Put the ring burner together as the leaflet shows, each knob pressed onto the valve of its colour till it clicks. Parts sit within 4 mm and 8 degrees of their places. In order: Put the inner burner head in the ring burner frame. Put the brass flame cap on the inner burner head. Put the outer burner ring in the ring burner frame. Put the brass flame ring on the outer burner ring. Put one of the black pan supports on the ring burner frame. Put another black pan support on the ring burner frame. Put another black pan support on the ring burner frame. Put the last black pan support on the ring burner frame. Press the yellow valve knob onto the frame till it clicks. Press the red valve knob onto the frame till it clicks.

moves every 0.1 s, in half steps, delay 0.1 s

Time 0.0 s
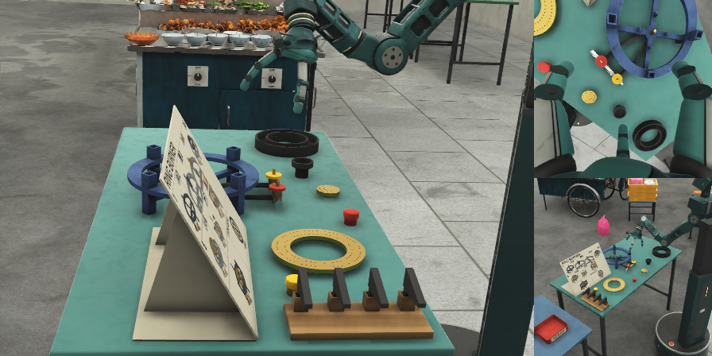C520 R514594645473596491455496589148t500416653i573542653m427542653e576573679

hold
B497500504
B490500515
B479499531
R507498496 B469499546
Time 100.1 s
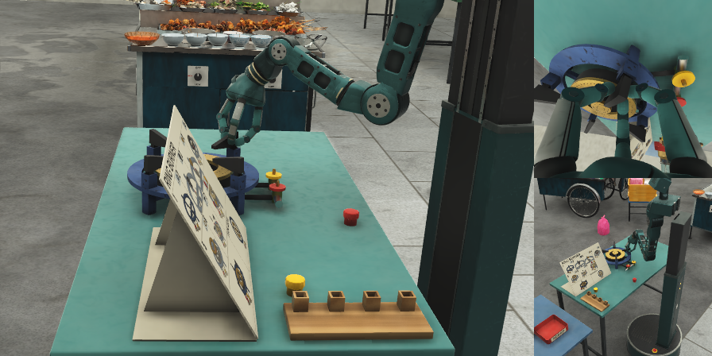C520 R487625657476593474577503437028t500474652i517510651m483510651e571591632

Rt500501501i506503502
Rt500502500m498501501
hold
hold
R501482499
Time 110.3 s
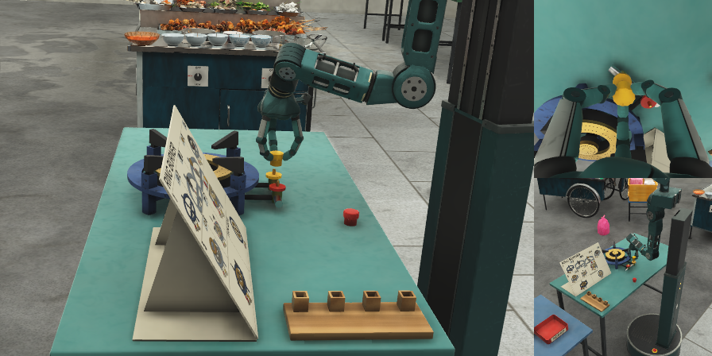C520 R513631650500600500527500404025t500481651i519511652m481511651e583579625

R497518500m544477460
R499516499t500534476m544477460
R500516500m544477460
R500516500m544477460
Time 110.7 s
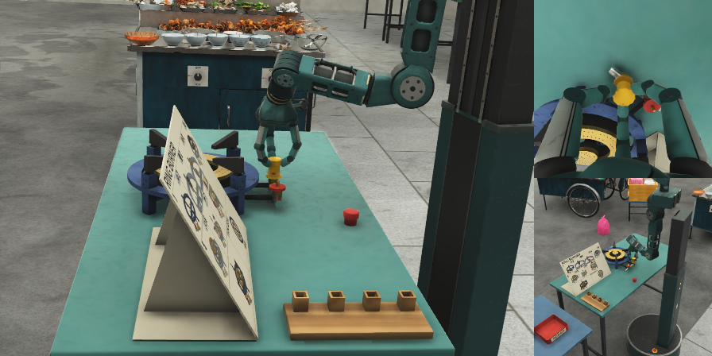C520 R513635650500600500527500404025t500481651i519511652m481511651e583579625

R500516500m544477460
R500516500i456475456m544477460
R500520500499500499500m544477460
R500526500i456475457m544477460
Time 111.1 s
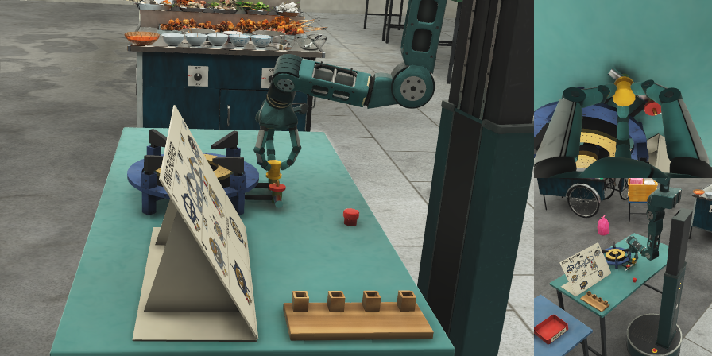C520 R512636650500600500527501404025t500481650i519511651m481511651e582579625

R500530500t500535475i457475459
R501530499
R500528500
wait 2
R500522500
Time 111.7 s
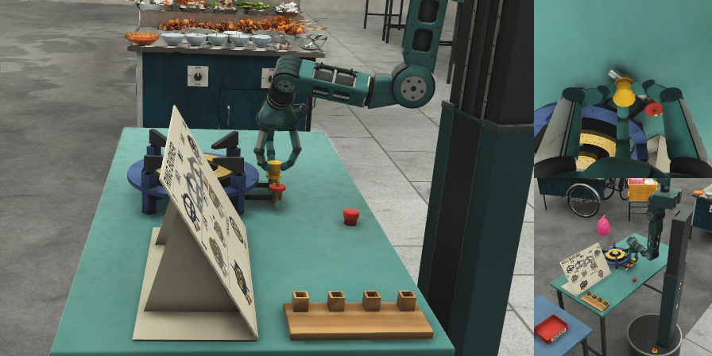C520 R512636650500600500527500404025t500481650i519511650m482511650e582579625

R500516500
R500512500
R500506500
R500504500
R500500500
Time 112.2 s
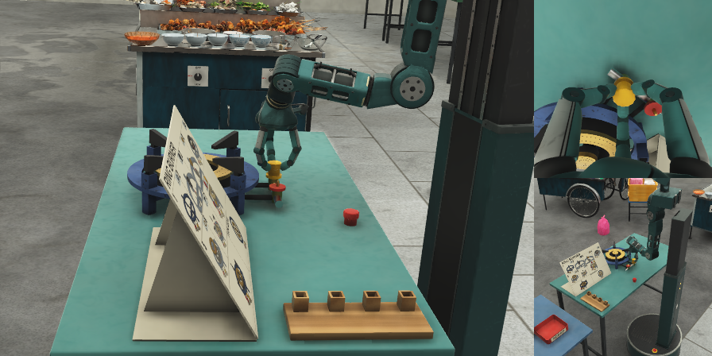C520 R512636650501600500527500404025t500481650i519511651m482511651e582579625

R500498500
R500498500
hold
hold
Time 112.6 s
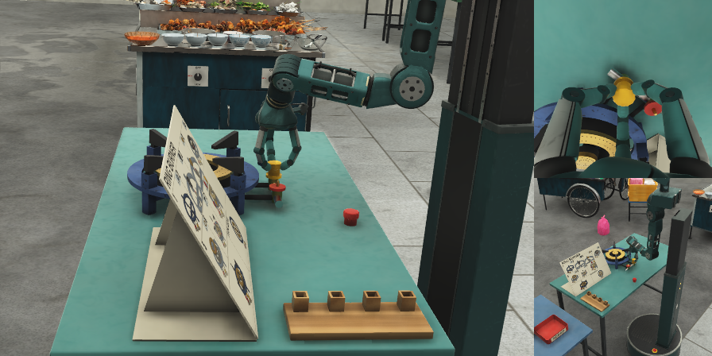C520 R513636650501600500527500404025t500481650i519511651m482511651e583579625

hold
Rt500519490i474485484m525485484
Rt500501500i499500500m501500500
R500498500t500499500i501500500m499500500
Rt500499500
Rt500499499i501500499m499500499
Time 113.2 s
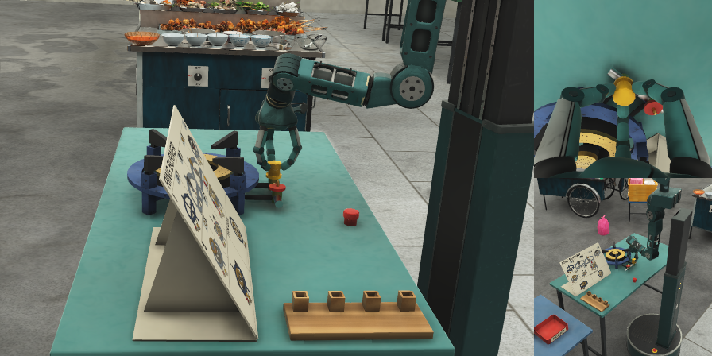C520 R513636650501600500527500404031t500478651i521512652m479512651e582579625

Rt500498499i501501499m499501499
Ri502501500m498501500
Rt500498500
Rm498501501
Rt500497502i502501501m498501501
Rt500496502m498501501
Ri502501501m498501501
Rt500497500
R500492500t500498500
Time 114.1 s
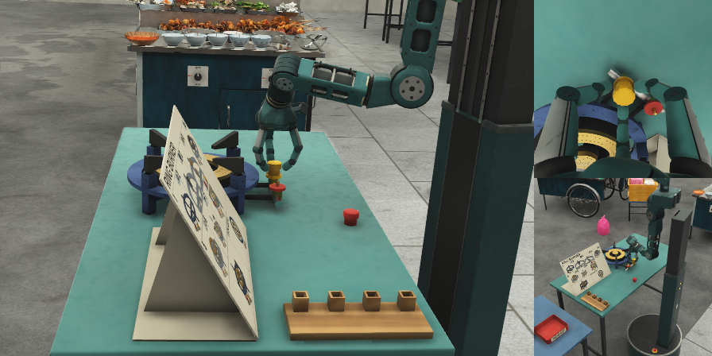C520 R513636650501600500527500404040t500472652i525514652m476514652e582579625

R500476497500498500500
R497464480501490499500t500495501i505503500m495503500
R496462450504478499500t500494501i506503500m494503500
R495466421504466499500t500495500
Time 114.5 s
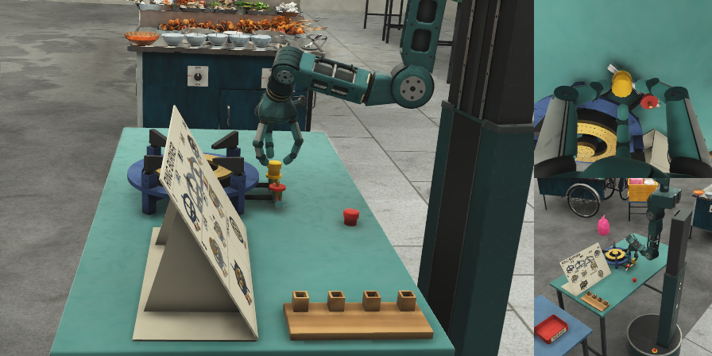C520 R512629643501600502537502407051t500466653i529517653m471517653e583579625

R496474400501458499500
R498484387500456497500
R502490383497456497500
R505492383496456499500
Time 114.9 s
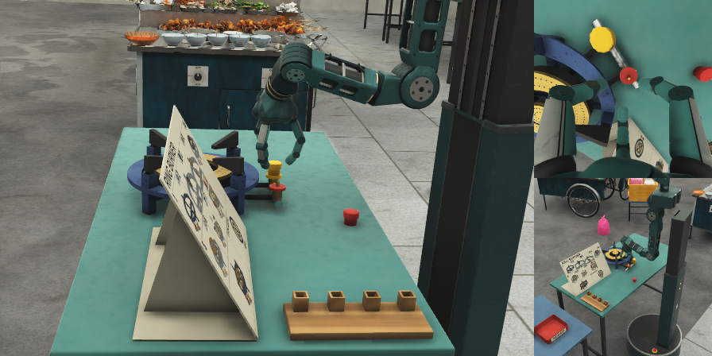C520 R511625620502600503564501423054t500465652i531518653m470518653e584579625

R508490383496456499500
R509490384497458500500
R512492390496460501500
R515494401496464501500
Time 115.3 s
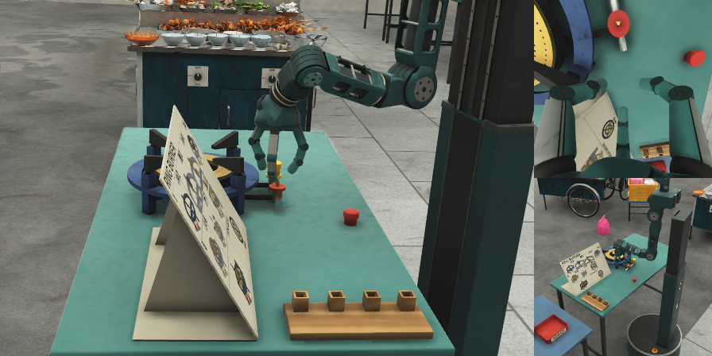C520 R513623600501600503582501442054t500465652i531518653m470518653e581579623

R513496417494470500500
R510498436496476499500
R507498456497484500500
R506498475499490501500
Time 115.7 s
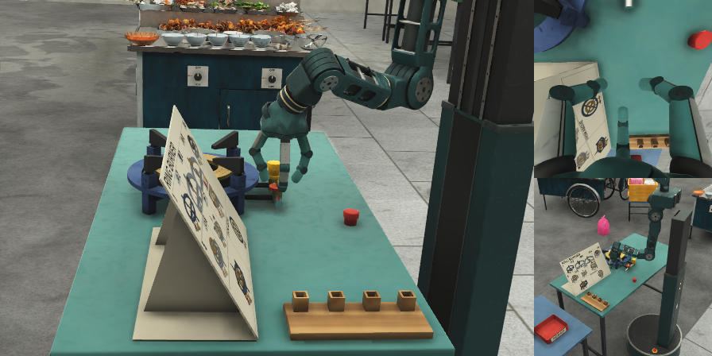C520 R516623585500600501591500458054t500465652i531518653m470518653e579579621

hold
hold
hold
hold
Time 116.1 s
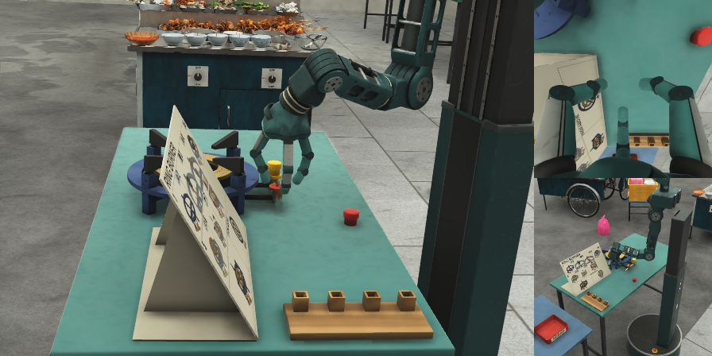C520 R516622584500600500591501459054t500465652i531518653m470518653e579579621

B499500500
B491500504
B477500510
B461499518
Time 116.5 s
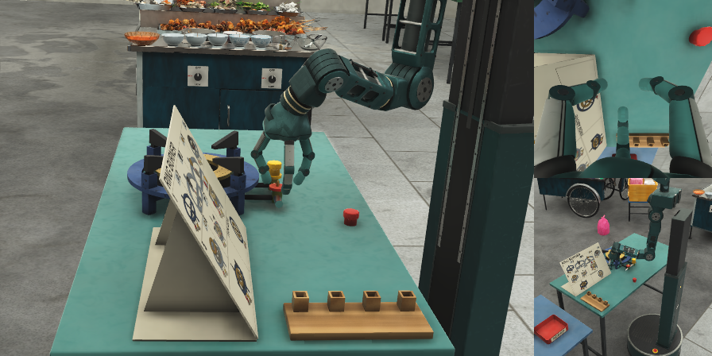C520 R521623584500600501592500461054t500465652i531518653m470518653e583579622

B450499523
B443499525
B443499524
B448499524
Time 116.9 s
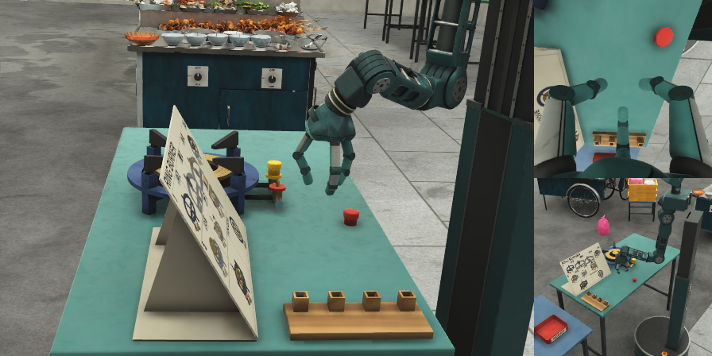C520 R548622587499600500595501467054t500465652i531518653m470518653e605579628

R494502497 B459499519
R492504497 B474500511
B490500502
B500500488
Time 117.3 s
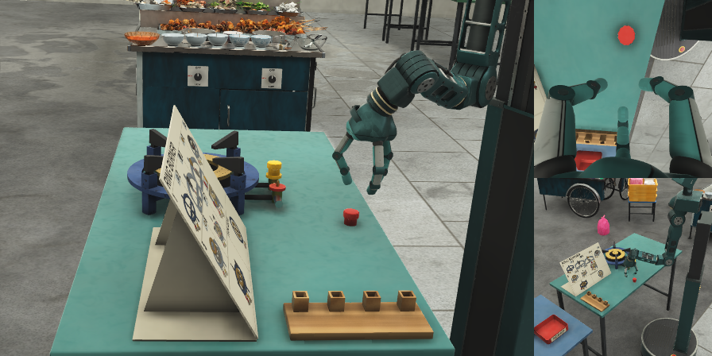C520 R558622589499600500595501470054t500465652i531518653m470518653e616579632

B502500471
R494502500 B501500453
B500500440
B499500432
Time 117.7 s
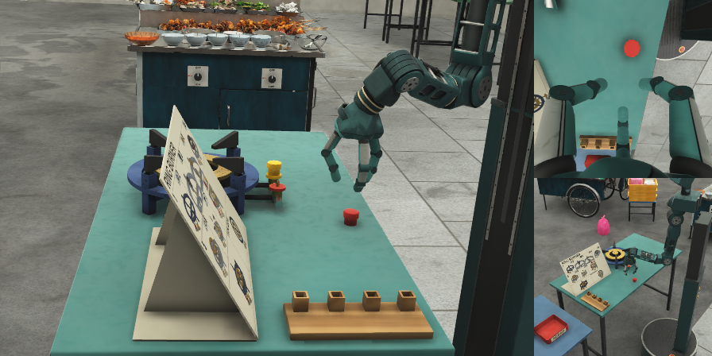C520 R550623598500600501591500459054t500465652i531518653m470518653e614579634

R503498503 B499500430
B500500433
B500500441
B500500454
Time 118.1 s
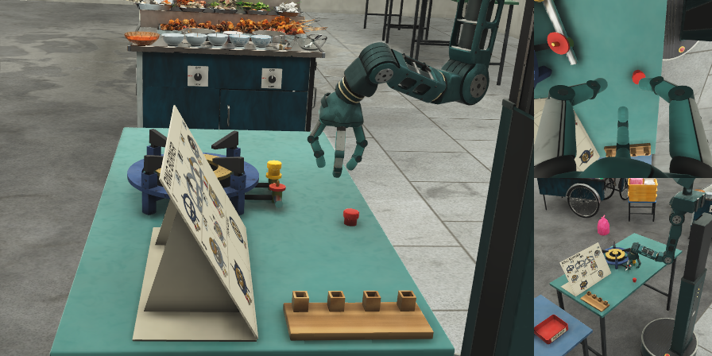C520 R543623616500600500582500443054t500465652i531518653m470518653e613579639

B500500471
R503498500 B500500488
R503498497
hold
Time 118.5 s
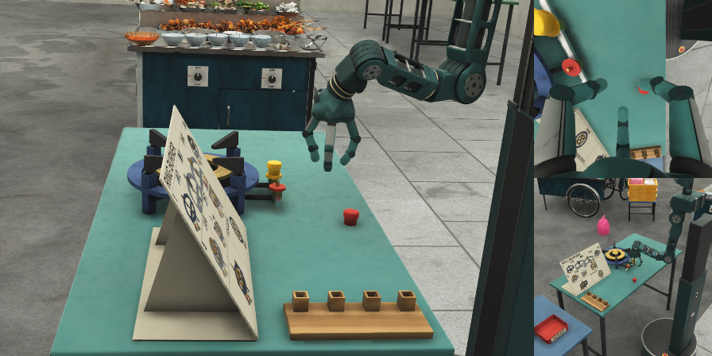C520 R542622621500600500579500438054t500465652i531518653m470518653e613579640

hold
hold
hold
hold
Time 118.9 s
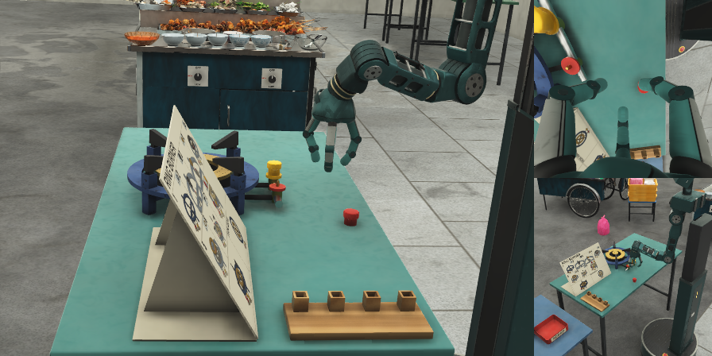C520 R542622620500600500579500438054t500465652i531518653m470518653e613579640

R501502499
R509512492500496500500
R518524482500494500500
R531542469500488500500
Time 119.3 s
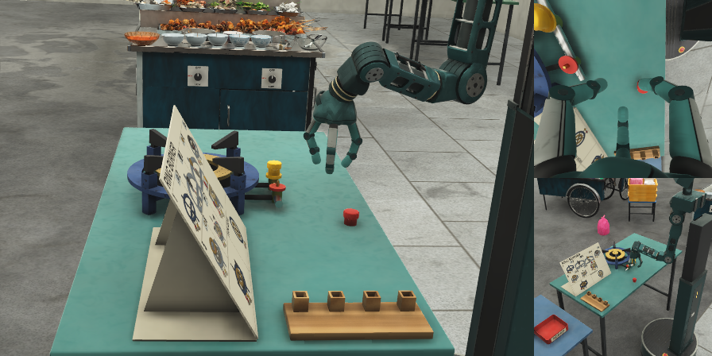C520 R545626618500600501581501441054t500465652i531518653m470518653e614579641

R540556458500484500500
R544558456499484499500
R543552461499486499500
R530538470499488499500
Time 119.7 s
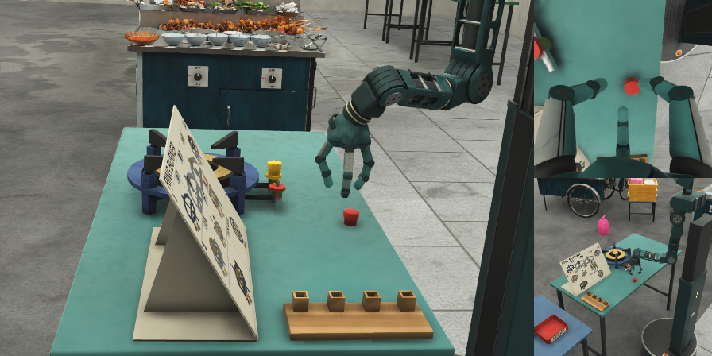C520 R552636610500600501586500449054t500465652i531518653m470518653e618579643

R520526480499490501500
R510514490
hold
hold
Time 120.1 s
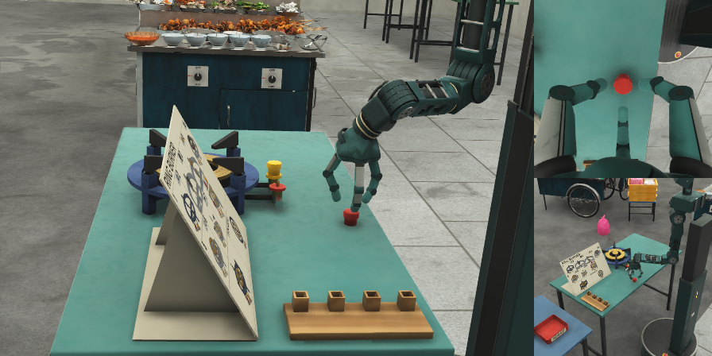C520 R555640607499600500588501453054t500465652i531518653m470518653e619579644

R500498500
R500500500
R500512500500500497500
R501524501
R500530500
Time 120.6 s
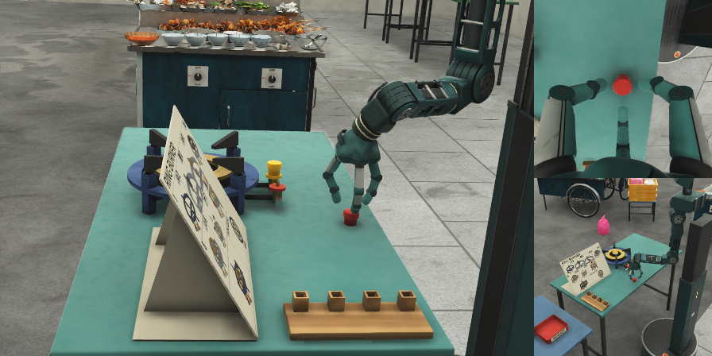C520 R555642607501600500588499453054t500465652i531518653m470518653e619579644

R500530500t500502500i497499500m503498500
R500522500t500508500i493496500m508496500
R500514500t500511500i489494500m511494500
R500506500t500511500i489494500m511494500
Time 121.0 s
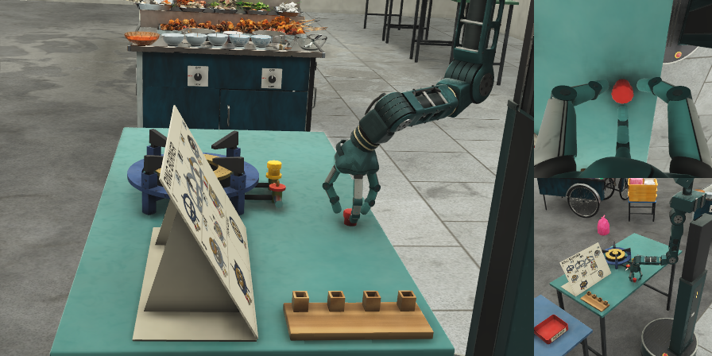C520 R555647607501600500588499453040t500472652i525514653m476514653e618579643

Rt500511500i490494500m509495500
Rt500510496i487492494m513492494
Rt500524487i470483479m530483479
Rt500536475i457475459m543475459
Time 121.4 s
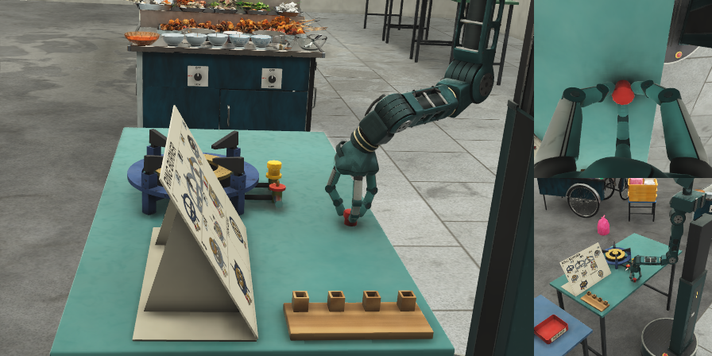C520 R555647607501600500588499453026t500478652i519511652m482510652e618579643

Rt500537474i456475457m544475457
hold
hold
R494486503500502500500
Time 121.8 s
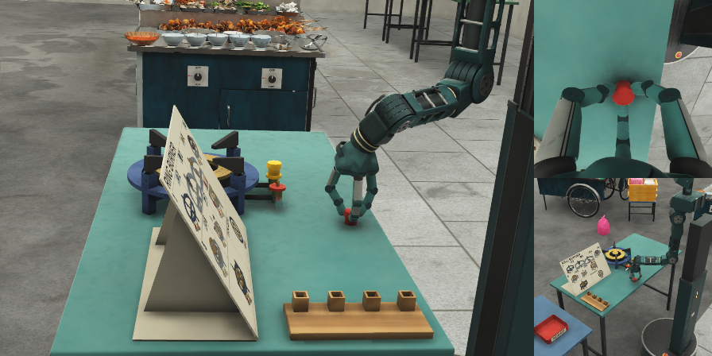C520 R555647607501600500588499453025t500479651i519511652m482510652e618579643

R484470507500504500500
R456460518503510500500
R429460534504516501500
R405456543504520501500
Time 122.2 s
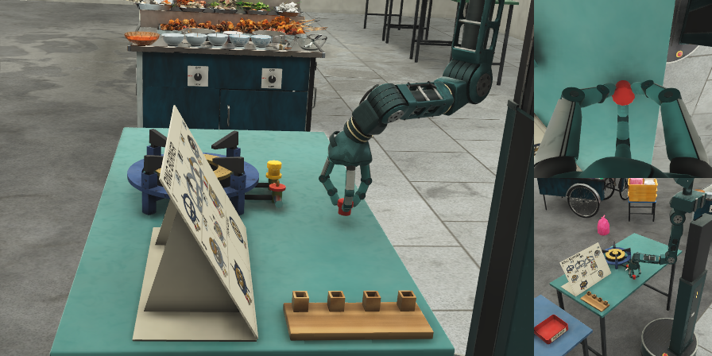C520 R547640611500600501585500447025t500479651i519511652m482510652e615579640

R397454549503520500500
R395452550501518501500
R402456552501518501500
R416468549500516503500
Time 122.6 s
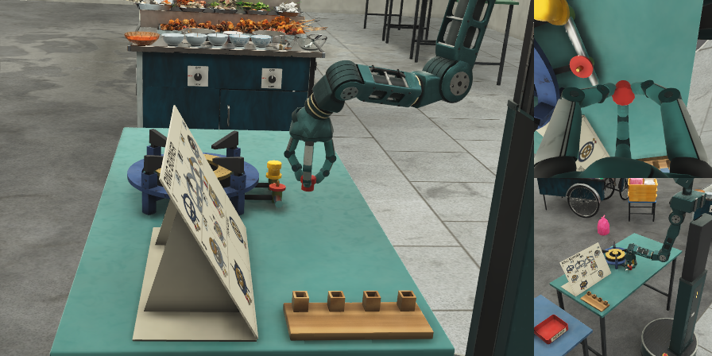C520 R526631622501600502577501436025t500479651i519511652m482510652e600577635

R432482542499512501500
R453498532499508501500
R470506521499506501500
R487508510499504501500
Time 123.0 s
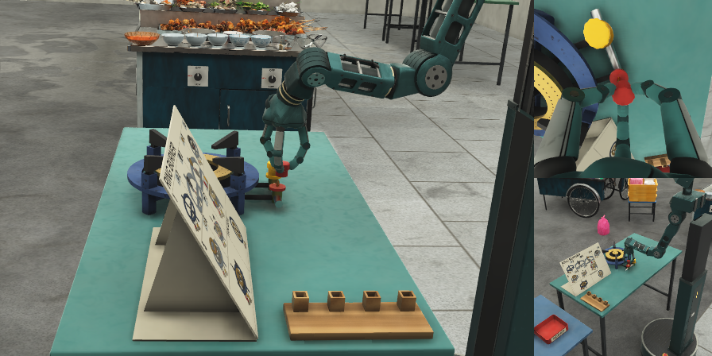C520 R515629629500600501572500431025t500479651i519511652m482510652e591574635

R496502504
hold
hold
R499506499
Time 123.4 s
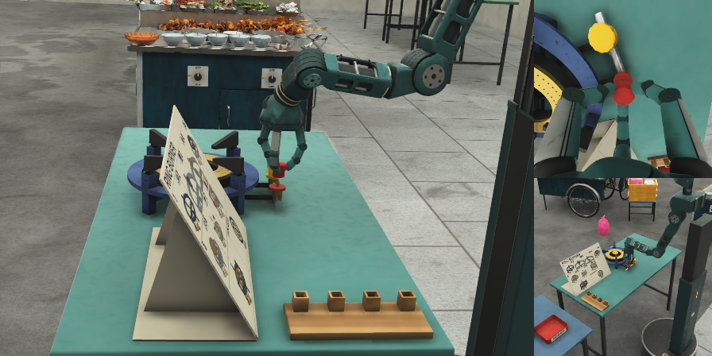C520 R515630630500600500572500430025t500479651i519511652m482510652e591574635

R499512499
R499516499
R500516500
R500516500
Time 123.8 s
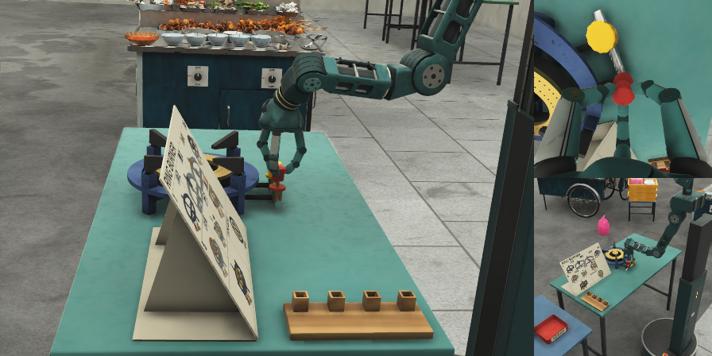C520 R515633629500600500572500430025t500479651i519511652m482510652e591574635

R500516500
R501518501
R500518500
R500518500
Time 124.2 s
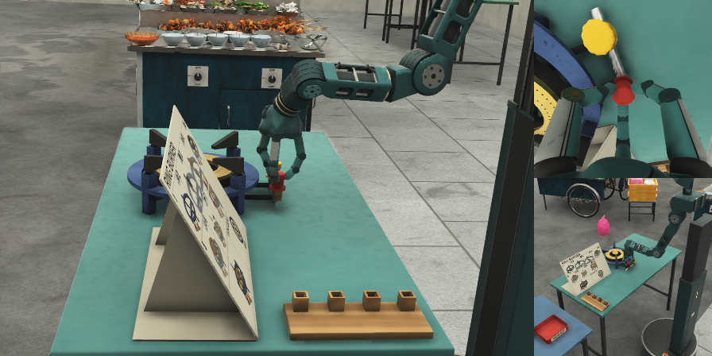C520 R514636629500600500572500430025t500479651i519511652m482510651e591574635

R501522499
R501530499m543476459
R501534499
R500534500
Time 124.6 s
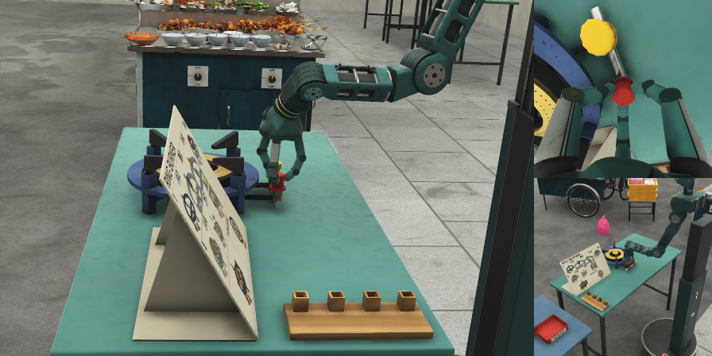C520 R515636629498600500572501430025t500480650i519511651m483510651e590574635

hold
Ri457475460
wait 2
R501526499
R501520499
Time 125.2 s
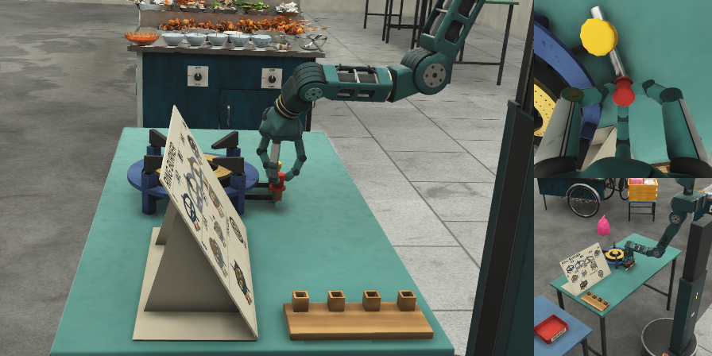C520 R515636629498600500572501430025t500480650i519511650m483510651e590574635

R500514500
R500508500
R500504500
R500502500
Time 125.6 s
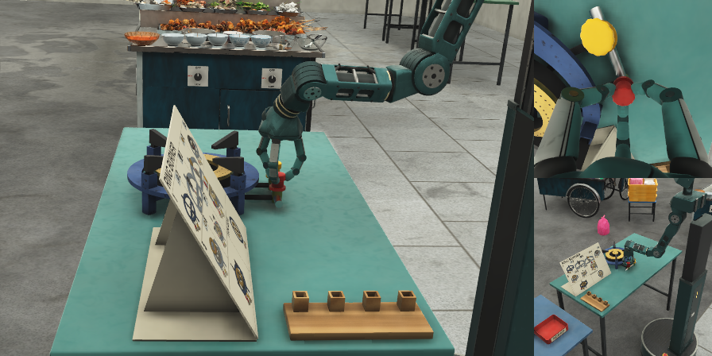C520 R515636629499600500572501430025t500479650i519511651m483510651e591574635

R500500500
R500498500
hold
R500498500
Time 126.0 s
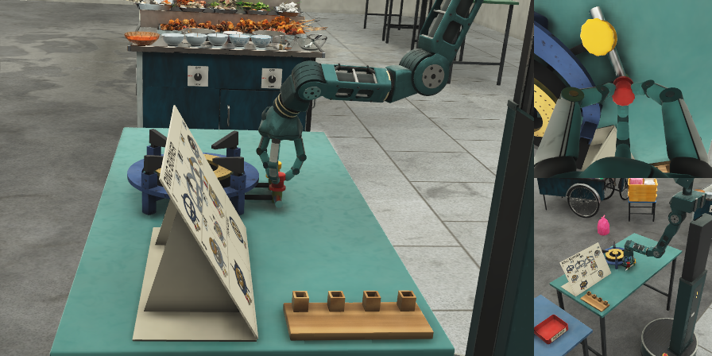C520 R515636629500600500572500430025t500479650i519511651m483510651e591574635

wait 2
Rt500520490i474485484m526485483
Rt500499500i499500500m501500500
Ri501500500m499500500
Rt500499500
R500500500t500499499i501500499m499500499
Rt500498499i501501499m499501499
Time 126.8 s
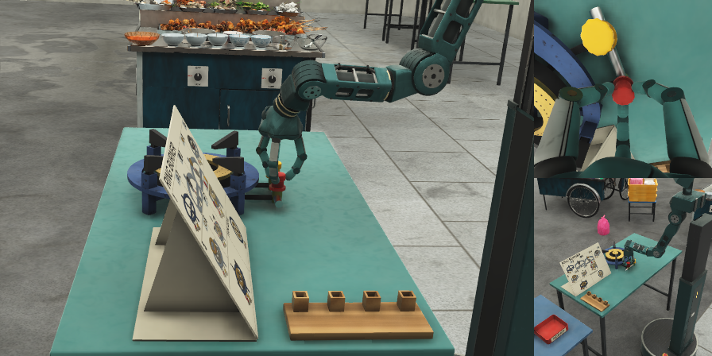C520 R515636629500600500572500430034t500475651i522513651m479512651e591574635

Rt500498500i502501500m498501500
hold
Rm497501500
Rt500498501i502501501m497502501
Rt500497501m497502501
Rt500497501i502501501
hold
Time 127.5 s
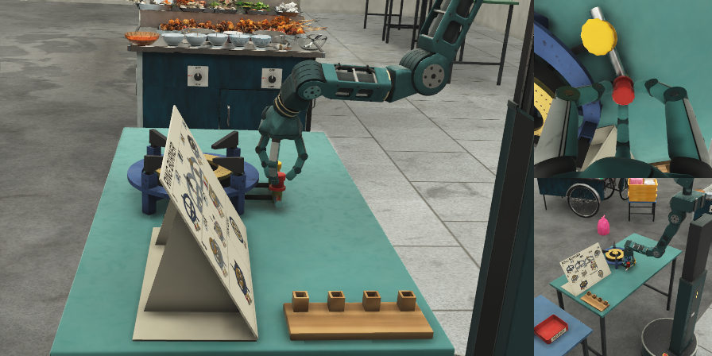C520 R515636629500600500572500430040t500472652i524514652m476514652e591574635

R500492500m499501500
R500478500
R500466500497508508500t500494500i505503500m494503500
R499460499491520523500t500488500i510506500m490506500
R500454497484532535500t500484500i514508500m486508500
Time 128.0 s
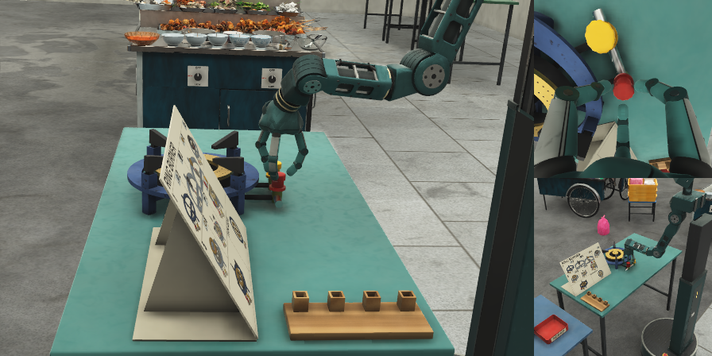C520 R514631629496600499569502427047t500468652i527516652m473516652e594575636

R501450499481538544500t500484500i515509500m486508500
R503446500477542548500m490506500
R503442500476542549500
R504442501476538549500
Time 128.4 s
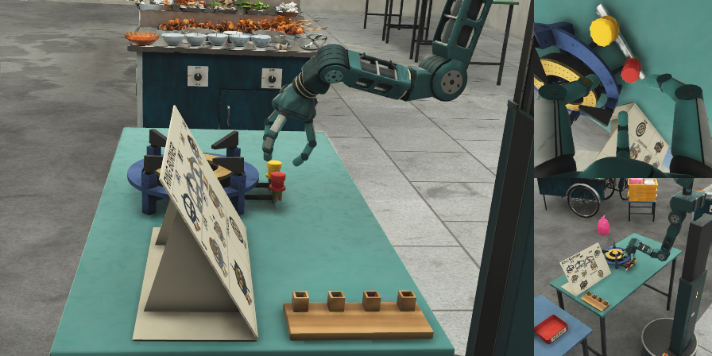C520 R514618629459590490541509409082t500450652i543525653m457525653e606578639

R506444503476536547500
R507450501476530541500
R504456501479524535500
R504466501484518527500
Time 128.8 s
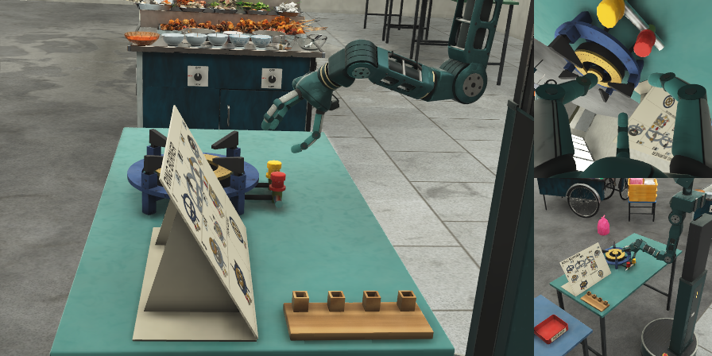C520 R514608629434574489519503402084t500450652i544525652m457525653e617579643

R503476503487512518500
R501486501493508510500
hold
hold
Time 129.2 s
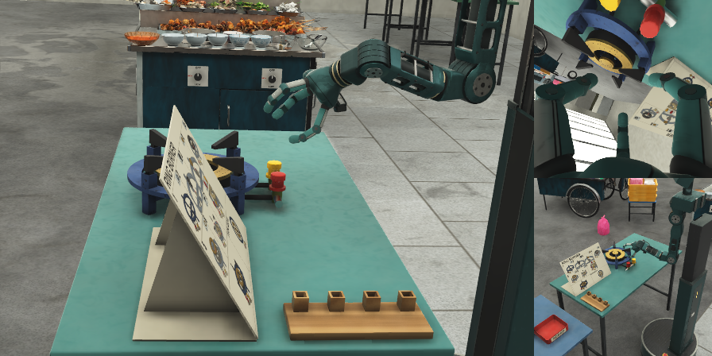C520 R514603630424565490511498401084t500450652i544525652m457525653e619579644

R500502500500500500500
hold
hold
hold
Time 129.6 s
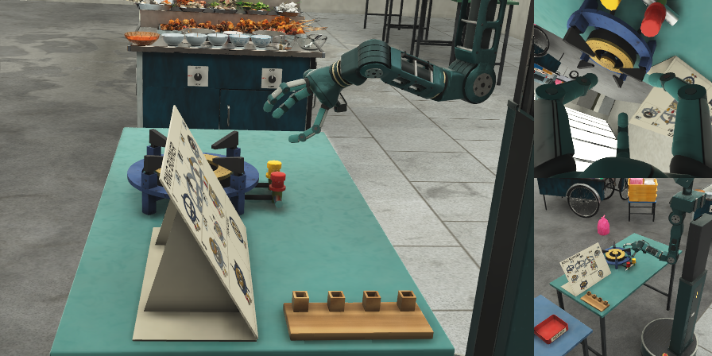C520 R514603629424565490511498401084t500450652i544525652m457525653e619579644

hold
hold
hold
hold
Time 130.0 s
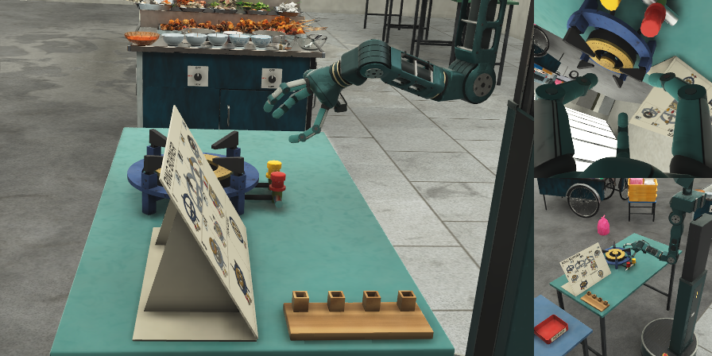C520 R514603629424565490511498401084t500450652i544525652m457525653e619579644

hold
hold
hold
hold
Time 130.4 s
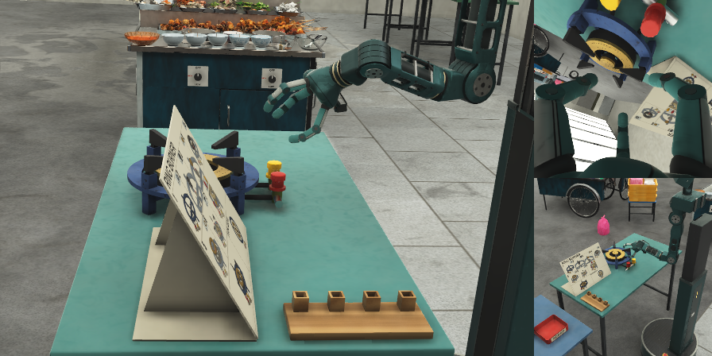C520 R514603629424565490511498401084t500450652i544525652m457525653e619579644

done
